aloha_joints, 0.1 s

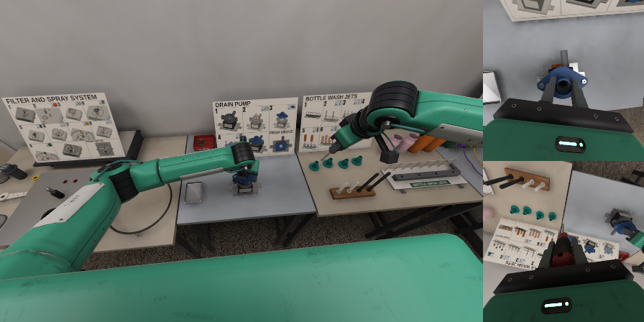R joints 108 76 -106 135 -106 81 -141, 466 -347 1216, 34 -8 -94, -33 92 -20, 33. L joints 58 13 -85 96 -138 83 67, 543 -64 985, 29 -9 -95, -27 -96 0, 30. Torso joints 839. Base. Head -5 53. Camera 130 -10 1622, 60 -6 -80, -9 -100 0
[1.010, 0.224, -1.479, 1.673, -2.405, 1.453, 1.167, 0.27, 1.876, 1.326, -1.856, 2.361, -1.854, 1.421, -2.455, 0.30, 0.839, 0.000, 0.000, 0.000, -0.094, 0.920]

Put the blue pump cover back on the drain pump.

[0.998, 0.223, -1.488, 1.661, -2.418, 1.437, 1.166, 0.19, 1.877, 1.327, -1.856, 2.362, -1.854, 1.421, -2.455, 0.00, 0.839, 0.000, 0.000, 0.000, -0.097, 0.918]
